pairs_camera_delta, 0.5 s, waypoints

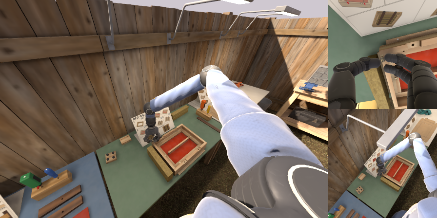R -98 285 969, 0 80 61, 93 -22 29, 8, tips 0 -16 158, 15 14 160, -15 14 160. Base. Camera 929, 0 -80 -60

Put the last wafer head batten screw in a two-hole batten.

position x=+80 y=+0 z=+37 rotation rx=-0.2 ry=-5.8 rz=-4.5 grip=-1 thumb thumb_x=+0 thumb_y=+1 thumb_z=-1 index index_x=+0 index_y=-1 index_z=-1 middle middle_x=+0 middle_y=+0 middle_z=+0 | base forward=+0 left=+0 turn_left=+0.0
